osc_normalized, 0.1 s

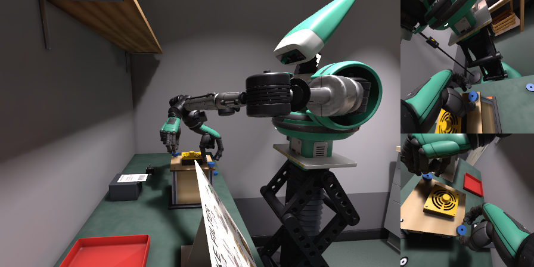R 522 -100 194, -2 -3 -100, 31 95 -3, 33, tips 15 23 125, 23 71 125, 7 71 125, -10 40 66, -21 39 60. L 379 36 196, 1 1 -100, 91 42 1, 33, tips 15 -23 124, 24 -70 125, 6 -71 125, -10 -40 66, -21 -39 60. Base. Camera 473 798 450, -7 -98 -21, -100 7 0

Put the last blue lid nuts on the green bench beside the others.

[0.000, -0.002, -0.006, 0.002, -0.009, -0.184, 0.28, 0.000, 0.000, 0.000, 0.000, 0.000, 0.000, 0.000, 0.000, 0.000, 0.000, 0.000, 0.000, 0.000, 0.000, 0.000, 0.002, 0.001, -0.007, -0.001, 0.006, 0.182, 0.29, 0.000, 0.000, 0.000, 0.000, 0.000, 0.000, 0.000, 0.000, 0.000, 0.000, 0.000, 0.000, 0.000, 0.000, 0.000, 0.000, 0.000, 0.000]
